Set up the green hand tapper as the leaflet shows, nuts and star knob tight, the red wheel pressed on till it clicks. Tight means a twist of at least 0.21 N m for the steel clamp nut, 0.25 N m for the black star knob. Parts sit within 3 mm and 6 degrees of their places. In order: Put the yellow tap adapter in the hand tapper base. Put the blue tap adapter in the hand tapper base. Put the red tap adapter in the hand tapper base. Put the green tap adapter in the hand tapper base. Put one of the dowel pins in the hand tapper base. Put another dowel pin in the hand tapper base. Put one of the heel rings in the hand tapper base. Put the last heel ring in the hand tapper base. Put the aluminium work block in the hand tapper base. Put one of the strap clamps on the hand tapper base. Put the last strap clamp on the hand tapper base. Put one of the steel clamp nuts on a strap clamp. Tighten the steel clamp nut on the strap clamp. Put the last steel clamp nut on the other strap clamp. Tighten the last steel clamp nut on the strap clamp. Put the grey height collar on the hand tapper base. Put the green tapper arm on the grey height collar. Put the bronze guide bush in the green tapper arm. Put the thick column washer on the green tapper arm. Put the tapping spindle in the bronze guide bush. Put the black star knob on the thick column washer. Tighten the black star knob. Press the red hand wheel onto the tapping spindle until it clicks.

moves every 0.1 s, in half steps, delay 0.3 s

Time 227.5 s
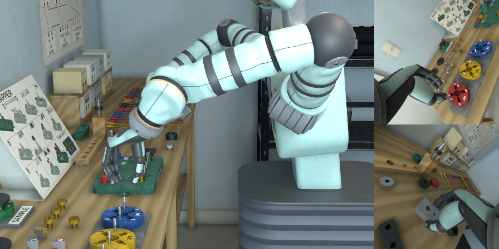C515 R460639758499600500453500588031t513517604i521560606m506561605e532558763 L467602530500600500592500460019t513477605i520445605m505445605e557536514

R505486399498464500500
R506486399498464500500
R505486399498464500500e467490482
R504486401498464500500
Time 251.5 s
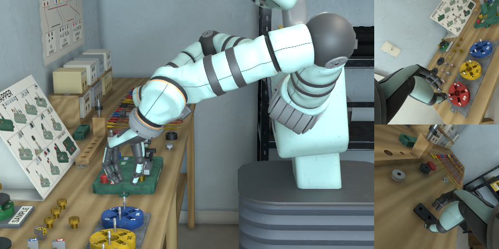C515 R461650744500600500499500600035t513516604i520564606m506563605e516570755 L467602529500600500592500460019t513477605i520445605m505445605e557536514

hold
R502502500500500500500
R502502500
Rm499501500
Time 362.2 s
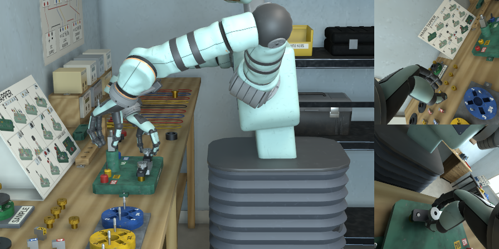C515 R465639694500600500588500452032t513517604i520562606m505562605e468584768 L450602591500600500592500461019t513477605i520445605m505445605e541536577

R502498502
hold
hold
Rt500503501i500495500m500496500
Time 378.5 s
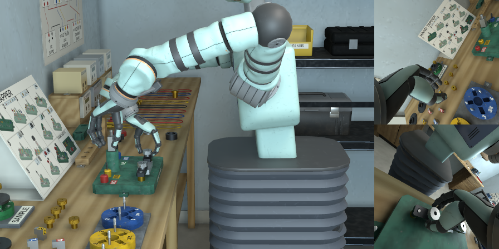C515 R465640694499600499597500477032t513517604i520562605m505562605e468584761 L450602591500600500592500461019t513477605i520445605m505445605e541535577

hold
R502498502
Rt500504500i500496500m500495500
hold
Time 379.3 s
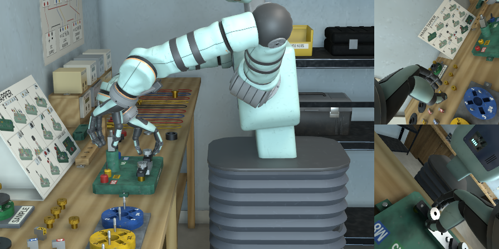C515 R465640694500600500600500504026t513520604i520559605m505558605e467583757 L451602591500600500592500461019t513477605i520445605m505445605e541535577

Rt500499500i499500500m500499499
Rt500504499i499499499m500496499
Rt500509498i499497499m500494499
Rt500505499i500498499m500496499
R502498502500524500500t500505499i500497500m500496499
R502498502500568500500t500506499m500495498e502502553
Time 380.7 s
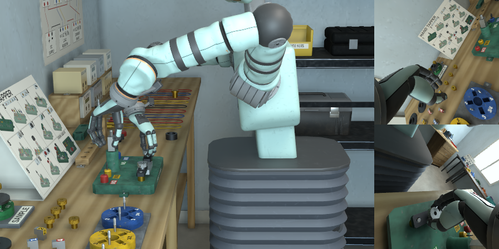C515 R465640694499600502533502406021t513523604i520556605m506556605e471579783 L451602591500600500592500461019t513477605i520445605m505445605e541536577

R506498503498586500500e507550516
R504498503498594502500
R502498502497602504500
R502496502497608504500
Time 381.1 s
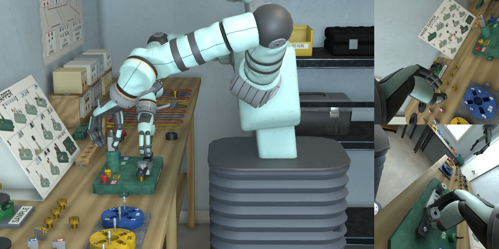C515 R465640694501600502466502406021t512523604i520556605m505556605e473577787 L450602591500600500592500461019t513477605i520445605m505445605e541535577

R502496502500610502500
R502498500502610502500
R502498500502608502500e477456384
R502496502501580504500
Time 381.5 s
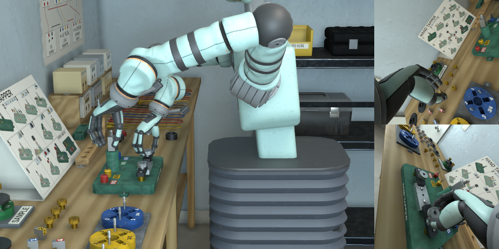C515 R465640694501600500408501460021t514523604i521557605m505556605e469582776 L451602591500600500592500461019t513477605i520445605m505445605e541535577

R502496502501536504500
hold
hold
Ri499495499m501495498
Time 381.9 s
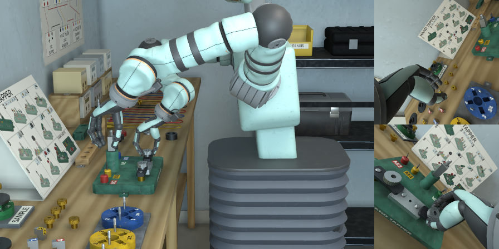C515 R465640694499600500401499516021t513522604i520555605m505555605e467574759 L451602591500600500592500461019t513477605i520445605m505445605e541535577

R502496502500494500500t500505499i499497499m500498499
R502496502500482500500t499500500i500500499m500501500
R502496502500446500500t500499500i500501500
R504498503500410500500t499498500i500502500m500502500
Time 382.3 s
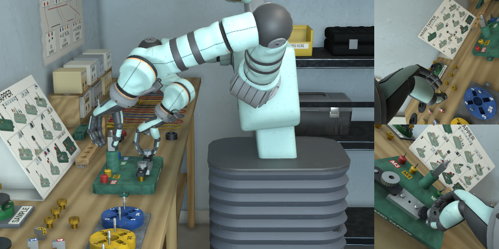C515 R465640694500600500401500515021t514522604i520556605m505555605e467575759 L451602591500600500592500461019t513477605i520445605m505445605e541535577

R504498503500396500500i500502501m500502500
R504498503500394500500t499497500i500503500m500503500
R502498500498392500500i500503500m500503500
R502498500498392500500t500498500
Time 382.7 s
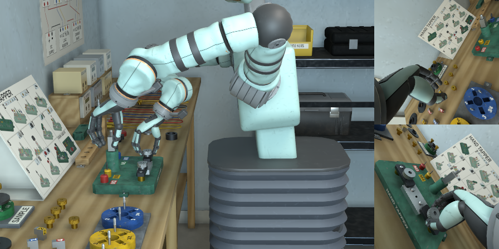C515 R465640694500600501409501458026t513520604i520558605m505557605e469583776 L450602591500600500592500461019t513477605i520445605m505445605e541535577

R502496502498396498500
R500496502498400498500m500502500
R498494500498404500500
R498494500498404500500
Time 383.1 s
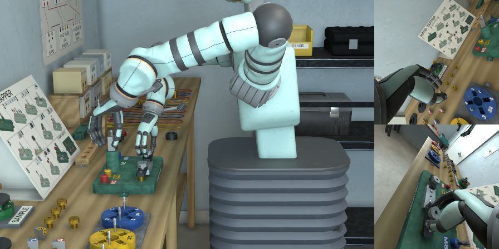C515 R466641695500600502469502405031t513517604i520561605m505560605e473579788 L451602591500600500592500461019t513477605i520445605m505445605e541536577

R502496500498400498500t500499500
R504496499499396496500
R504496499498394498500i500501500m501500500
R504496499500392498500
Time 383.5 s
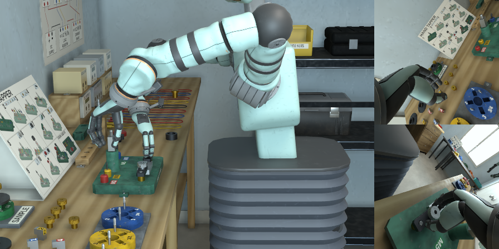C515 R465640695498600502542502409032t513517604i520561605m505562605e471581783 L451602591500600500592500461019t513477605i520445605m505445605e541535577

R504496499502392498500
R502496500500392500500
R502496500500422500500
R504496501502466500500
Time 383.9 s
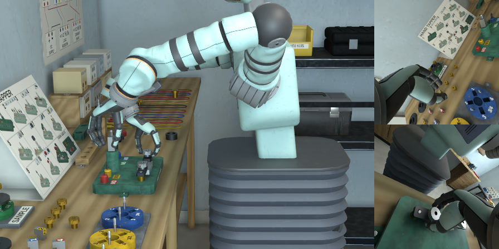C515 R465640694499600500595501469033t513517604i520562605m506562605e468585765 L450602591500600500592500461019t513477605i520445605m505445605e541535577

hold
hold
R502498502m500499500
Rt500505500i500496500m500495500
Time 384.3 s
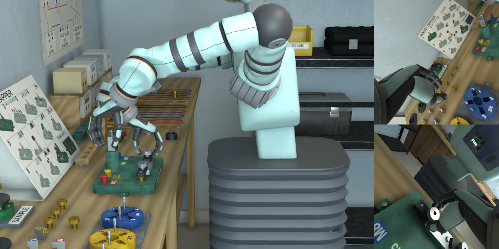C515 R465640694500600500600500504033t513517604i520562605m506562605e467584757 L451602591500600500592500461019t513477605i520445605m505445605e541535577

hold
Ri500496500m500495500
Rt500504500i500496500m500495500
Rt500499500i500496500m500499500
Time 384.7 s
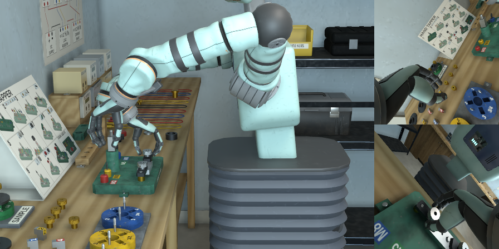C515 R465640694499600500600501504027t513520604i520560605m506559605e467584757 L450602591500600500592500461019t513477605i520445605m505445605e541535577

Ri500496500
Rm500500499
Rt500505499i499499499m500496498
Rt501510498i499497499m499494498
Rt500508499i499498499
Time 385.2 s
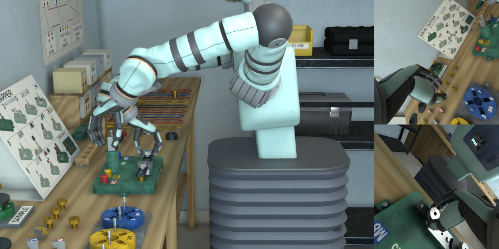C515 R465640694499600500600501504023t513521604i520556605m506557605e467584757 L451602591500600500592500461019t513477605i520445605m505445605e541535577

R502496502500528500500i499497500
R502498502500574500500t500507498i499496499e504504558
R504498503498600500500t501508498m500494498
R503498505498608502500t501509498i499495499
R502498502500608502500t502511497m500494498
R502498502498608500500i500494499
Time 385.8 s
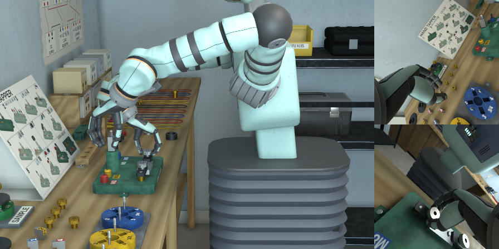C515 R465640694499600501595501468021t512522604i520556605m505556605e468585768 L450602591500600500592500461019t513477605i520445605m505445605e541535577

R502498502498606500500e517462560
R502498502498600502500t501510498
R503498505498594502500
R506498503498590500500e507502516
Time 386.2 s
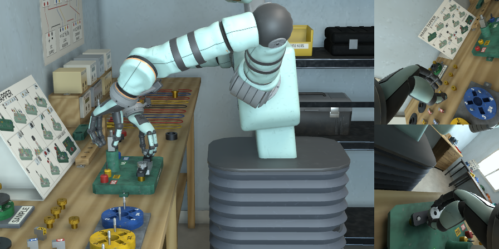C515 R465640694499600502540502408021t512523604i520556605m505556605e472580784 L451602591500600500592500461019t513477605i520445605m505445605e541536577

R504498503498590500500e505546507
R504498503498598502500
R502498502498606502500
R502498500500610502500
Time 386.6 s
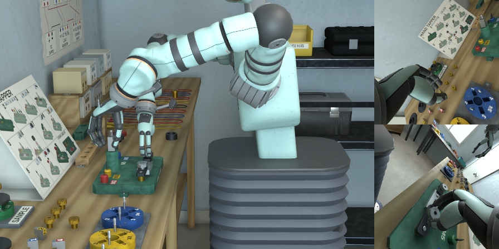C515 R465640694500600502470502405020t511523604i521556605m505556605e473579788 L451602591500600500592500461019t513477605i520445605m505445605e541536577

R502498500500610502500
R502498500501608504500
R502498500501604504500e479442384
R502496502502568502500
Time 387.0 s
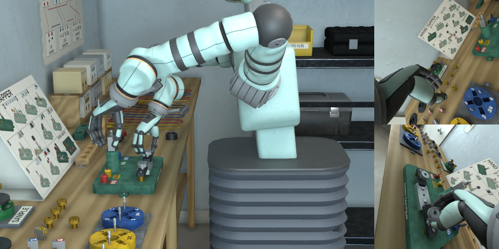C515 R465640694501600500410501456020t512523604i521556606m505556605e469583774 L451602591500600500592500461019t513477605i520445605m505445605e541536577

hold
R502496502502504502500t503511497i498494498
hold
hold
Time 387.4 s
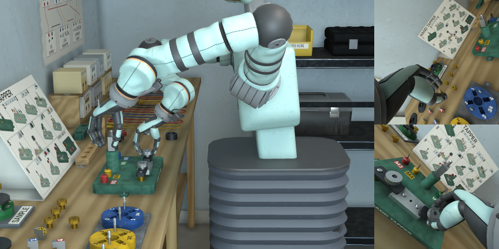C515 R465640694500600500401500516020t511522604i521555605m505555605e467574759 L451602590500600500592500461019t513477605i520445605m505445605e541536577

R502498502500494500500t502509498i499496499m500496499
R502496502500482498500t500504500i500498500m500499500
R502496502500448498500t499500500i501500500m500501500
R502498502500412500500t499499500i500501500m500501500
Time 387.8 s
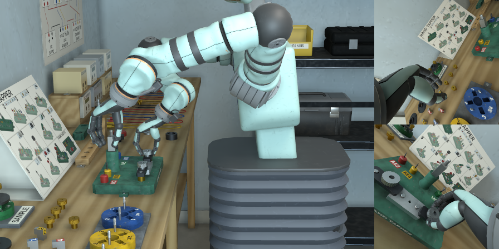C515 R465640694499600500401499515021t513522604i520555605m505555605e467574759 L451602591500600500592500461019t513477605i520445605m505445605e541535577

R504498503498396500500t499498500i500502500m500502500e525540604
R504498503498392500500t499498500i500503500m500502500
R504498503498392500500t500496500i500505500m500505500
R504498501498394500500
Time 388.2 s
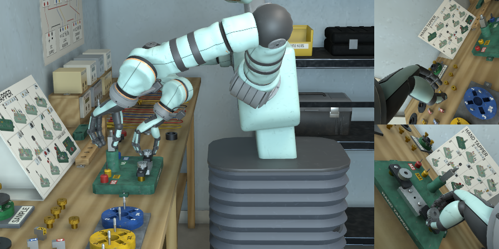C515 R465640694501600501405501468024t513520605i521557606m505557605e469582776 L450602591500600500592500461019t513477605i520445605m505445605e541535577

R502498500498398500500i499503500m501504500
R500496502498404498500m501502500
R498496502498406498500e497504493
R498496500498402498500
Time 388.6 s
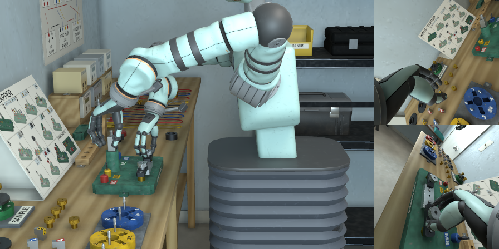C515 R466641695500600502460502409032t512517605i521562606m505561605e473578787 L451602591500600500592500461019t513477605i520445605m505445605e541535577

R502498500498398498500
R504496501498394498500
R504496499498394498500
R504496499500394498500
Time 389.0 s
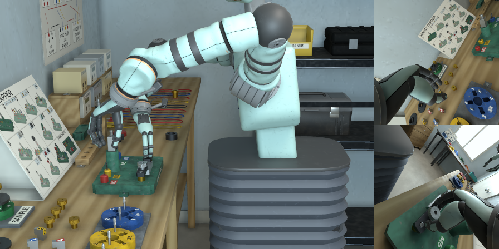C515 R465640695499600502533502405034t513516605i520562606m506563606e472582783 L451602591500600500592500461019t513477605i520445605m505445605e541535577

R504496499502392498500
R504496501502392498500
R502496500502422500500
R502496500502466500500
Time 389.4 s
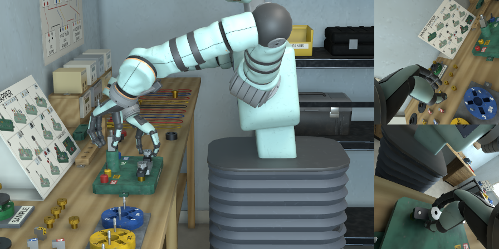C515 R465640695499600500591500459034t512516605i520562606m506563606e468586766 L450602591500600500592500461019t513477605i520445605m505445605e541535577

hold
hold
Rt500501500i500499500m500499500
Rt500506500i500494500m500494500
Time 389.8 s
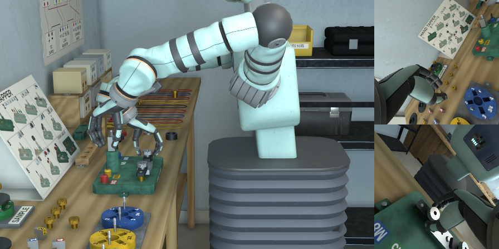C515 R465640694500600500600500504034t512516605i520562606m506563606e467584757 L451602591500600500592500461019t513477605i520445605m505445605e541535577

hold
Ri500494500m500494500
Rt500505500i500494500m500494500
Rt500502499i500498499m500499499
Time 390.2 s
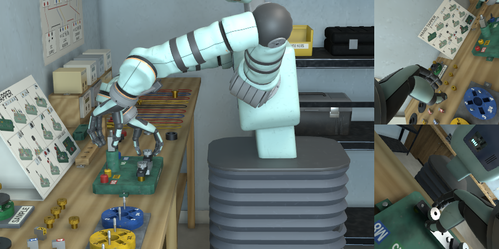C515 R465640694500600500600500504028t513519605i520560606m506560606e467584756 L451602591500600500592500461019t513477605i520445605m505445605e541535577

Rt501512497i499494498m500495498
Rt502521493i499490497m499491496
Rt503526491i498488496m499488495
R504496503500528502500t503524491i498488496
R504496503500574502500t503525491i498487496m500487495
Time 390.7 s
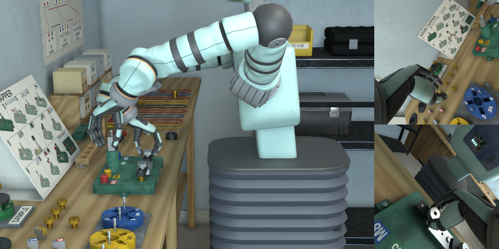C515 R465640694500600500600500504021t513523604i520556605m505556605e467584756 L451602591500600500592500461019t513477605i520445605m505445605e541535577

R504496503498602500500e509508583
R504496503498608500500
R502498502500608500500
R502498502498608500500
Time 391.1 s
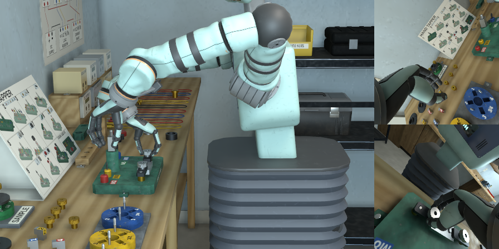C515 R465640694500600501591501458019t512523604i521555605m505555605e468586768 L450602591500600500592500461019t513477605i520445605m505445605e541535577

R502498502498606502500
R501498504500602502500
R501498504498598500500
R504498503498594500500e507506516
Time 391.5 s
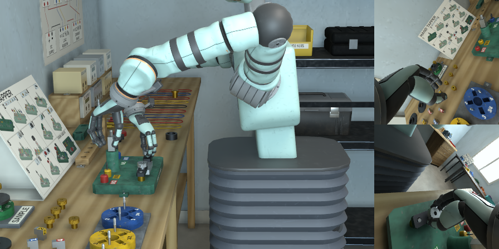C515 R465640694499600501530501405019t512523604i521555605m506556605e472582785 L451602591500600500592500461019t513477605i520445605m505445605e541535577

R504498503500594500500
R502498502500602502500
R502498502499608504500
R502498502500610502500
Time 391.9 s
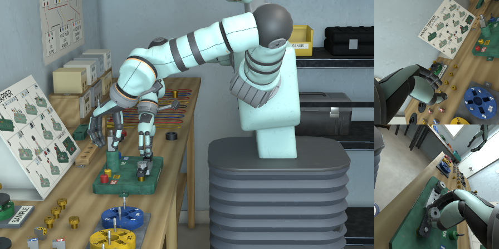C515 R465640694501600502458502409019t512524604i521555605m506556605e473580788 L450602591500600500592500461019t513477605i520445605m505445605e541535577

R502498502500610502500
R502498502502610502500
R502496502502598502500t505524490i497487495e482448391
R501496504503558505500
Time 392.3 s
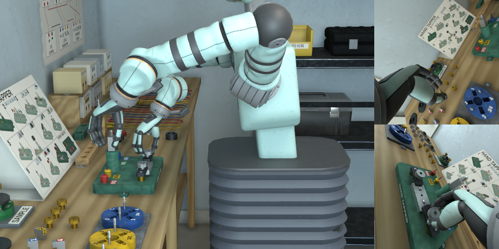C515 R465640694501600500405501470019t511524604i521555605m506556605e469583773 L451602591500600500592500461019t513477605i520445605m505445605e541535577

Rt509524491m499486494
R501496506
R501496506500502500500t511525491
hold
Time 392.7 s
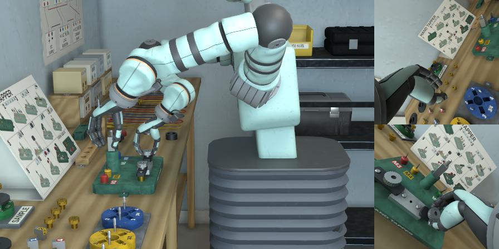C515 R465640694499600500401499516019t508523604i521554605m506556606e467576759 L451602590500600500592500461019t513477605i520445605m505445605e541535577

hold
R502496502500494500500t507519494i497491497m499491496
R502496500500484500500t501506499i499497500m500498500
R502496500500456500500t498500500i501500500m501502501
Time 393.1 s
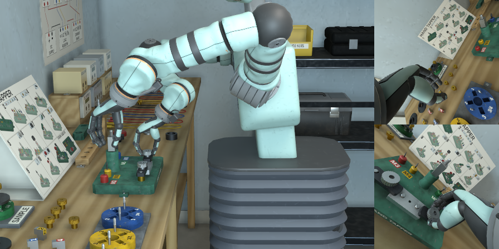C515 R465640694499600500401499516019t511523604i521555605m506555605e467576759 L451602591500600500592500461019t513477605i520445605m505445605e541535577

R502496500500428500500t498499500i501501500m501502501
R504498503500418500500t499499499i501501499m500503499
R504498503500416500500t499498499i500502499m500503499e520518579
R502498500498414500500t500494500i500506500m500506500
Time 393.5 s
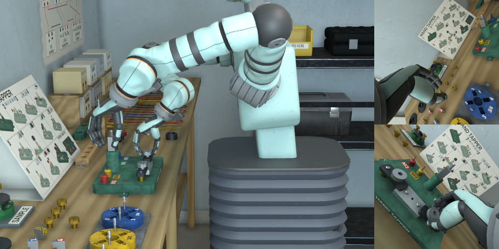C515 R465640694500600500401500484023t510521605i522556605m506557606e468582769 L450602591500600500592500461019t513477605i520445605m505445605e541535577

R502498500498414500500t501495500i499506500m500505500
R502498502498416500500t502497500i498504500m500503500
R502496502498422500500t502499500i498501500
R500494502498452500500t502500500m499499500
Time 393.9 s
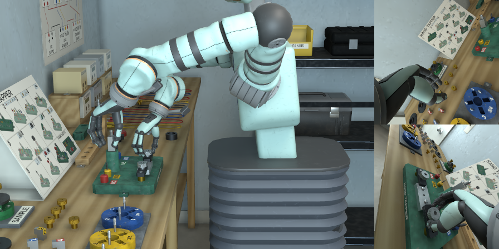C515 R465640694500600501432501427032t510517604i522561605m506562606e472584784 L451602591500600500592500461019t513477605i520445605m505445605e541535577

R500496502498484500500
hold
hold
Rt500502500i500498500m500497500
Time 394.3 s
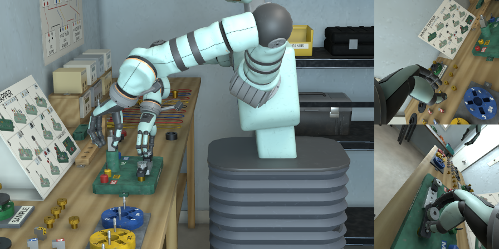C515 R465640694499600500464500407034t512516604i520563605m505562605e473580788 L450602591500600500592500461019t513477605i520445605m505445605e541535577

Rt500504500i500496500m500495500
Rm500495500
Rt500504500i500496500m500495500
Rt500503500i500496500m500495500
Rt500503501m500499500
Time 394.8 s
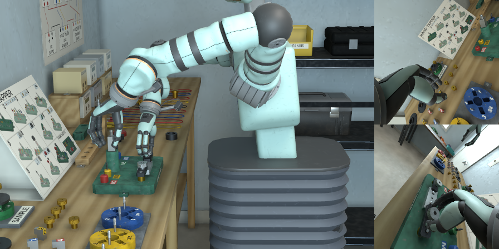C515 R465640694499600500463500407027t512519604i520559605m505558605e474580788 L451602591500600500592500461019t513477605i520445605m505445605e541535577

Rt500503500i500501500
Rt501504499i500499499m500496498
Rt501514496i499494499m500491497
Rt502522492i499488497m500487495
R504498501500506500500t502523492i498488497m500487495
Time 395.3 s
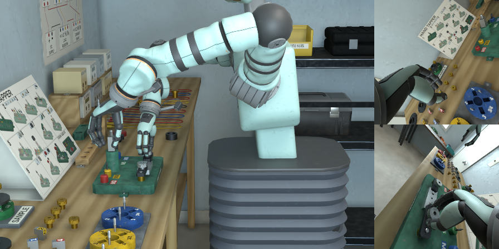C515 R465640694499600500463500407023t513522604i520558605m505556605e474580788 L451602591500600500592500461019t513477605i520445605m505445605e541535577

R504498503500534500500t502523491i498487496m499486494
R504498503500564500500t503523492
R502498502500580500500
R502496502500584500500t507522492m500485494
R504496501500582502500
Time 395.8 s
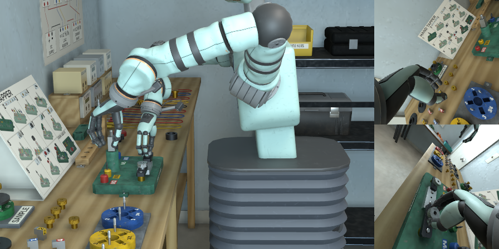C515 R465640694500600500453500412020t511523604i520556605m506556605e473581788 L450602591500600500592500461019t513477605i520445605m505445605e541535577

R504496501500582502500t511522492m500487495e478488423
R506496499500582500500
R507494495502578500500t514521493i498487496m499491496
R507494493502548502500t510519493i499489496
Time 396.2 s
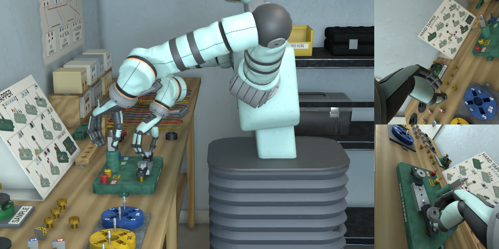C515 R465641695500600500408500462016t505526603i520555605m505552604e469583774 L450602591500600500592500461019t513477605i520445605m505445605e541535577

R506494491502516502500t510519493i498486496m500492497
hold
hold
Ri498487496
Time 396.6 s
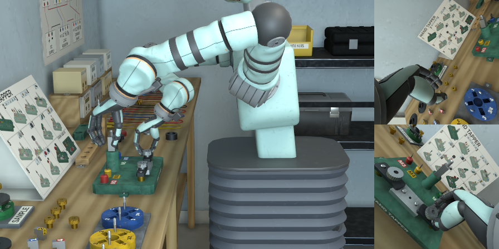C515 R465641696500600500400500505008t503531601i520555605m505548603e467579763 L450602591500600500592500461019t513477605i520445605m505445605e541535577

Rt511509497i499492497m500497498
Rt509495502i500501500m500508501
Rt507485503i500508500m500515501
Rt508484503i500508500m500515501
Rt510486502i499508500m501513501
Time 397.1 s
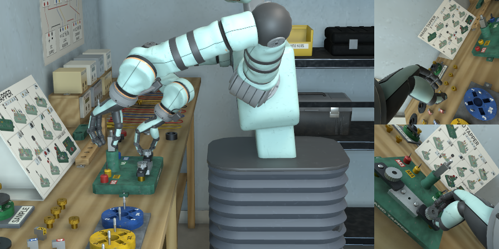C515 R465641696500600500400500506008t503531601i520555605m505548604e467578763 L450602591500600500592500461019t513477605i520445605m505445605e541535577

Rt505493501i500503500m500505501
Rt502498500m500501500
Rt499501500m500498500
R504496503t499502500
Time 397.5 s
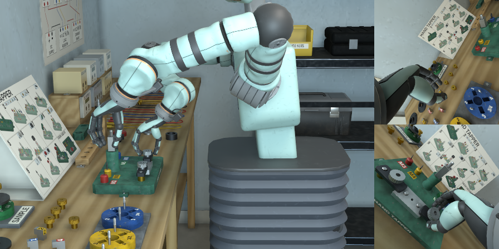C515 R465640694500600500400500506037t512514605i520564605m505565605e467578762 L451602590500600500592500461019t513477605i520445605m505445605e541535577

R504494501500494500500
R504496499498456498500
R504498501498418498500
R503498505498402500500e525532596
